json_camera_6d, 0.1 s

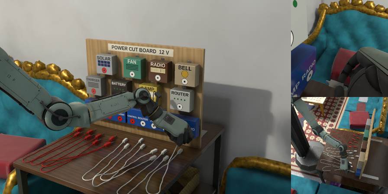R 149 186 1447, 26 77 58, 82 14 -56, 0, tips 23 43 128, 25 68 130, 8 54 74, -14 52 67. Base. Camera 694, -1 -95 -31
{"arm": {"position": [0.149, 0.186, 1.447], "rotation": [0.510, -0.624, 0.592, 0.818, 0.140, -0.557], "gripper": 0.000, "thumb": [0.023, 0.043, 0.128], "index": [0.025, 0.068, 0.130], "middle": [0.008, 0.054, 0.074], "ring": [-0.014, 0.052, 0.067]}, "base": [0.000, 0.000, 0.000]}

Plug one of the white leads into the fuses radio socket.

{"arm": {"position": [0.149, 0.186, 1.447], "rotation": [0.510, -0.625, 0.591, 0.818, 0.140, -0.557], "gripper": 0.000, "thumb": [0.024, 0.051, 0.125], "index": [0.026, 0.059, 0.125], "middle": [0.008, 0.054, 0.075], "ring": [-0.014, 0.052, 0.067]}, "base": [0.000, 0.000, 0.000]}
